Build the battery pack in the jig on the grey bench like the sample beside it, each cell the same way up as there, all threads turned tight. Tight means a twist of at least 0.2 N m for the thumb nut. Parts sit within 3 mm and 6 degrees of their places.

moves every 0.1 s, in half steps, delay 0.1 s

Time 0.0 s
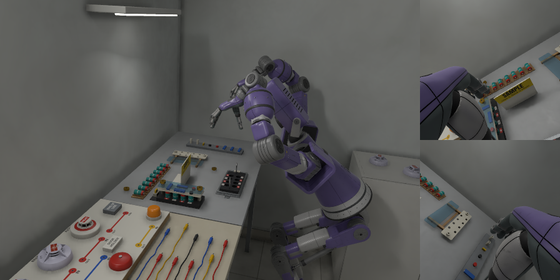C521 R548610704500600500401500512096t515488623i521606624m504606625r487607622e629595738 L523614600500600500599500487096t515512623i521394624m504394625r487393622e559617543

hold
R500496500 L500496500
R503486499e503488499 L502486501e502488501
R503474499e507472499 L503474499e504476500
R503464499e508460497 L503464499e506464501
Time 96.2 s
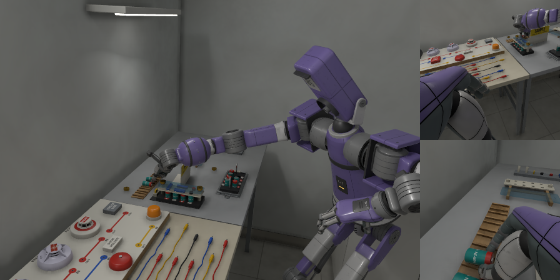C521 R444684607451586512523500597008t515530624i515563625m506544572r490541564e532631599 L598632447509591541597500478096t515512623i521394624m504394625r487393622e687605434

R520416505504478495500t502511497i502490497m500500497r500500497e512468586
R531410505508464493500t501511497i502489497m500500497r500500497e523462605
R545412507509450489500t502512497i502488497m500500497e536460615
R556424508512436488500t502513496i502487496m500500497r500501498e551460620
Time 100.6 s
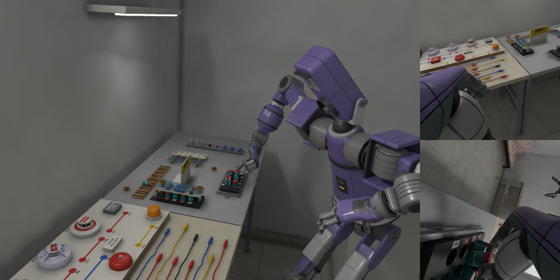C521 R543675617421548462547508412009t516530624i515563625m507545562r490543556e599581663 L598632447509591541597500478096t515512623i521394624m504394625r487393622e687605434

R498498505491498481500
R498498505491498481500
R498498504489500480500
R498500504492500483500
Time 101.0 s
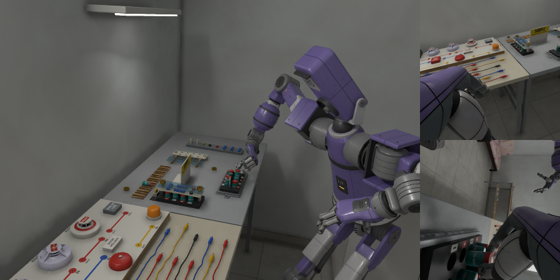C521 R543675618429557458548494412009t516530624i515563625m507545562r490543556e594580662 L598632447509591541597500478096t515512623i521394624m504394625r487393622e687605434

R499504502495500491500
R500506500
R500506500t499509498
R499506502
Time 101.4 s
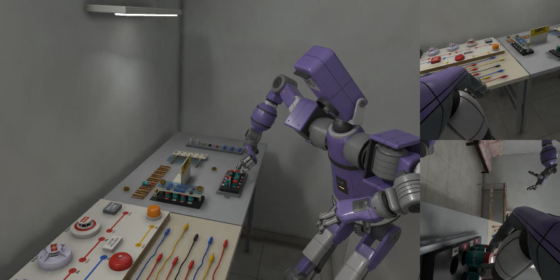C521 R543675618434560455547487413009t516530624i515563625m507545562r490543556e592581662 L598632447509591541597500478096t515512623i521394624m504394625r487393622e687605434

R501506503
hold
R502504501
R502504501501500498500
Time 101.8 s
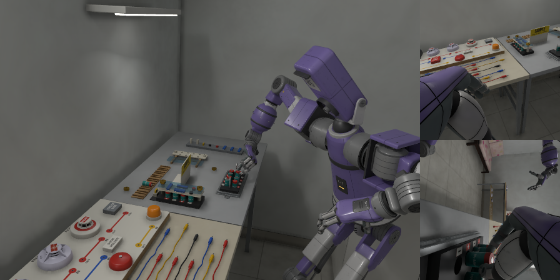C521 R543677619434560455547487413009t514530624i515563625m507545562r490543556e591582662 L598632447509591541597500478096t515512623i521394624m504394625r487393622e687605434

R501504503503500497500
R498502499509500495500
R496500494515500491500
R493500490521500488500
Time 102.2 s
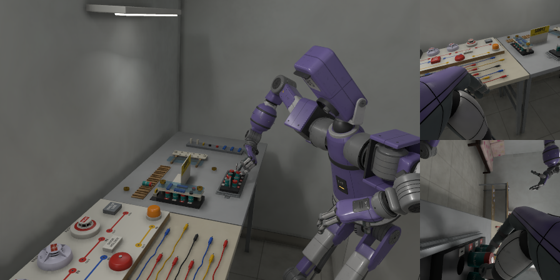C521 R543677619435563457547488412008t514530624i515563625m507545562r490543556e591581661 L598632447509591541597500478096t515512623i521394624m504394625r487393622e687605434

R493502490522500486500
R495504491518500489500
R496504494512500492500
R497506497507500494500
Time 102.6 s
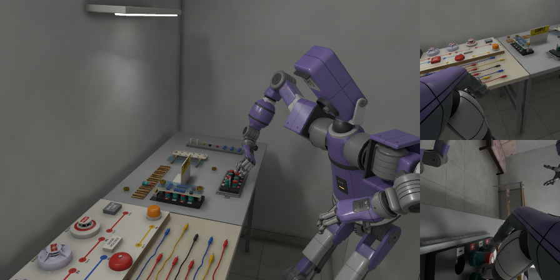C521 R542678617441574467546497411008t514530624i515563625m507545562r490543556e589576659 L598632447509591541597500478096t515512623i521394624m504394625r487393622e687605434

R499508497t502509497
R501506498
R500502500
hold
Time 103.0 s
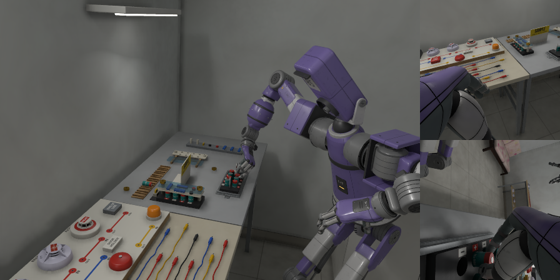C521 R542680617443576469546499411008t515530624i515563625m507545562r490543556e587576658 L598632447509591541597500477096t515512623i521394624m504394625r487393622e687605434

hold
Rt500505499i501495499
Rt500501500i500499500
Rt500499500i500501500
Rt500498500i500501500
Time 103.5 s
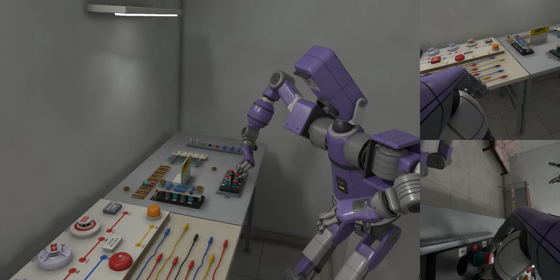C521 R542680617443576469546499411010t515529624i515564626m507545562r490543556e587576658 L598632447509591541597500478096t515512623i521394624m504394625r487393622e687605434

Rt500498500i500502500
Rt500498500i500503500
Rt500498500
Rt500499500m500499502r500499502
Rm500499506r500499505
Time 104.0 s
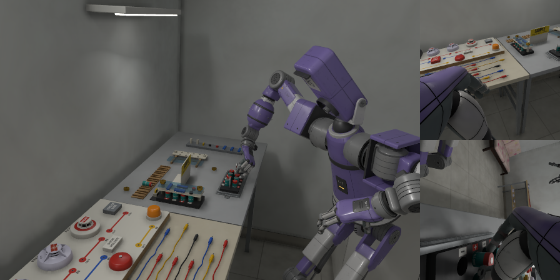C521 R542680617443576469546499411014t515527624i515567626m507545562r490543556e587576658 L598632447509591541597500478096t515512623i521394624m504394625r487393622e687605434

Rm500500507r500499505
R500496500m500502505r500499505
R500488500t500499500m500500505r500499505
R500480500m500499504r500499505
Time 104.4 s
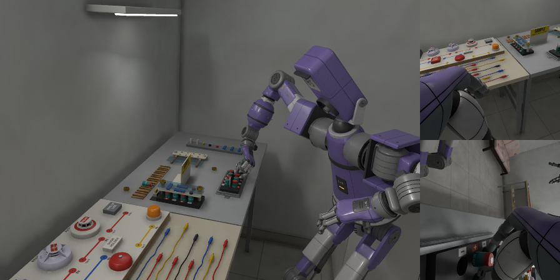C521 R542680617443576469546499411015t515526624i515568626m507544569r490542561e587576658 L598632447509591541597500478096t515512623i521394624m504394625r487393622e687605434

R501476498m500499504
R495472496497504501500
R487462490491516500500
R473454477482530501500
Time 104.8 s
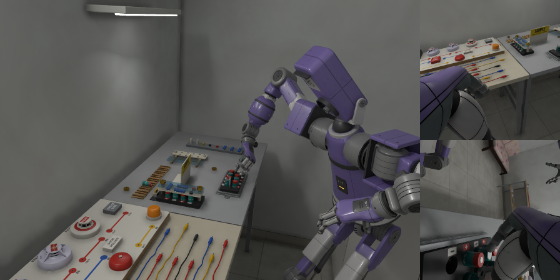C521 R541675617442576469545498411015t515526624i515568626m507544573r490541566e590572657 L598632447509591541597500478096t515512623i521394624m504394625r487393622e687605434

R456450461472548503500
R441450447470558504500
R430448440473560506500
R429452439479554502500
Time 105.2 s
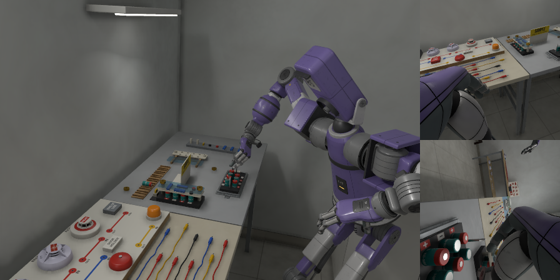C521 R532664609433570477516483403015t515526624i515568626m507544574r490541566e598573659 L598632447509591541597500477096t515512623i521394624m504394625r487393622e687605434

R441464447490538498500
R452472456496524494500
R456476461500518491500
R452474461503514488500e468590512
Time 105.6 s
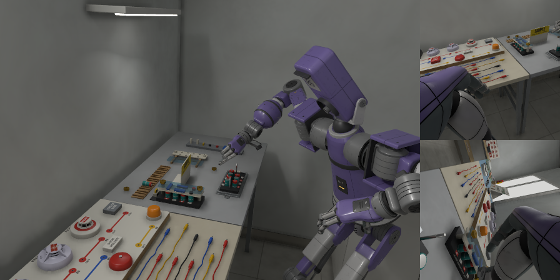C521 R519656598429570491486474404015t515526624i515568626m507544574r490541566e605590666 L598632447509591541597500477096t515512623i521394624m504394625r487393622e687605434

R441468456509508480500e418532498
R428464450515504472500
R424466446522498462500
R423466448530490452500
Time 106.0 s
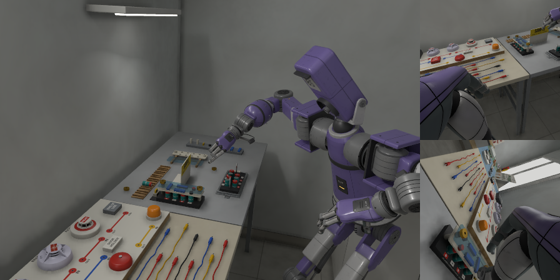C521 R507650589440580501476483404015t515526624i515568626m507544574r490541566e590600665 L598632447509591541597500478096t515512623i521394624m504394625r487393622e687605434

R434470453535482446500
R451478463538480449500
R470488478533484460500e393520417
R490498498525490474500
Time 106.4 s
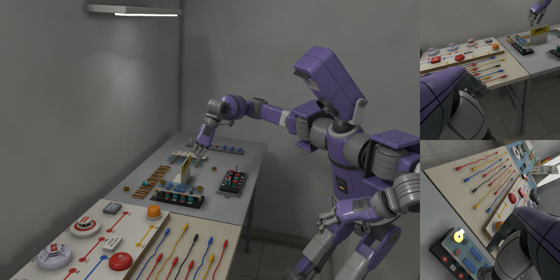C521 R494644580471594517486514402015t515525624i515568626m507544574r490541566e557609650 L598632447509591541597500478096t515512623i521394624m504394625r487393622e687605434

R500502509515494487500
hold
R501502503503500499500
hold
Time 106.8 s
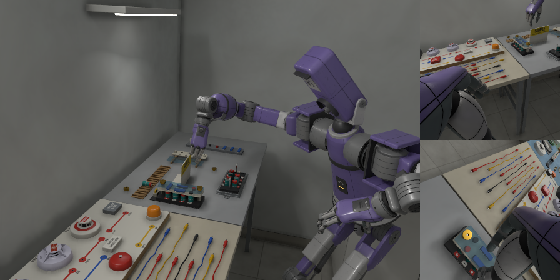C521 R494644581481594527494527404015t515525624i515568626m507544574r490541566e549609643 L598632447509591541597500477096t515512623i521394624m504394625r487393622e687605434

hold
B500499500
B502496500
B504491500
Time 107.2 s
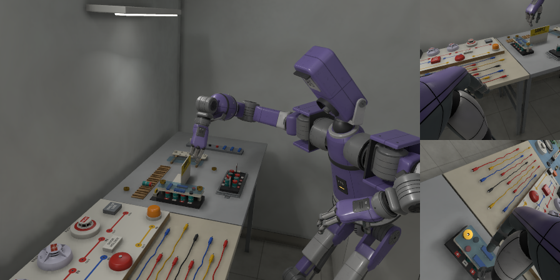C521 R494644581482594528494527404015t515525624i515568626m507544574r490541566e549609643 L598632447509591541597500478096t515512623i521394624m504394625r487393622e687605434

B505487500
B507482499
B509478499
B510474500
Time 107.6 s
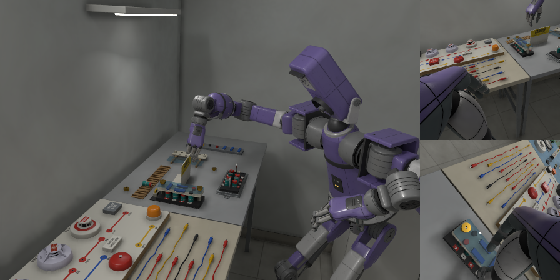C521 R490644584482594528494528404015t515525624i515568626m507544574r490541566e545609647 L594632451509591541597500477096t515512623i521394624m504394625r487393622e682605438

B511471500
B513468499
B514465499
B514463499
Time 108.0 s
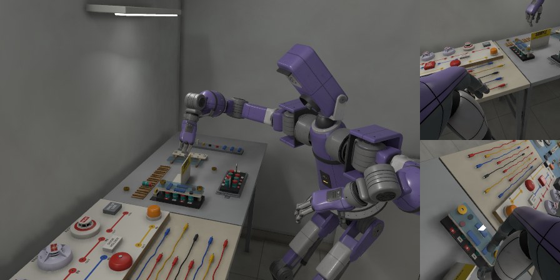C521 R480644593482594528494527404015t515525624i515568626m507544574r490541566e535609655 L584632460509591541597500477096t515512623i521394624m504394625r487393622e672605446

B515463500
B515462499
B515462499
B515463499
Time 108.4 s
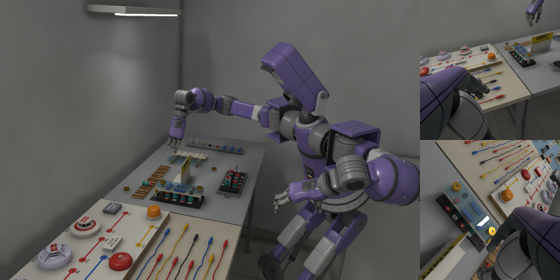C521 R467644605482594528494527404015t515525624i515568626m507544574r490541566e523609667 L571632471510591541597500477096t515512623i521394624m504394625r487393622e659605458

B515464500
B514465500
B512468499
B511470499
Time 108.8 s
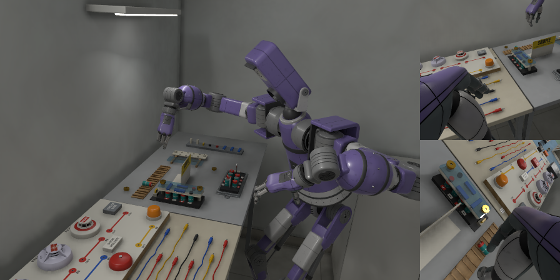C521 R454644616482594528494527404015t515525624i515568626m507544574r490541566e510609678 L557632482510591541597500477096t515512623i521394624m504394625r487393622e646605469

B510473499
B509478500
B508481500
B506486500
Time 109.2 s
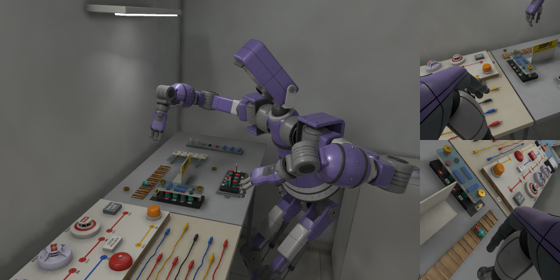C521 R445644625482594528493527404015t515525624i515568626m507544574r490541566e501609687 L548632491510591541597500477096t515512623i521394624m504394625r487393622e637605477

B504491500
B502495500
hold
hold
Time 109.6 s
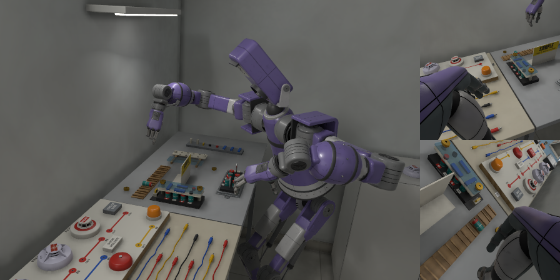C521 R441644628482594528493527404015t515525624i515568626m507544574r490541566e497609690 L544632494510591541597500477096t515512623i521394624m504394625r487393622e633605480

R500500500
hold
hold
R493498486495504491500
